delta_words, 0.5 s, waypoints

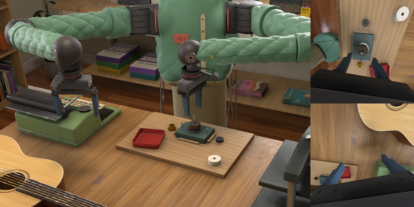R -299 717 1328, 0 100 0, -99 0 15, 110. L 71 819 1490, 0 100 0, -63 0 -78, 60. Camera 949, -4 47 88, 100 7 0

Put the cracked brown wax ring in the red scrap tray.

R near 1 tipaway 0 L right 5 down 3 near 4 tipaway 0
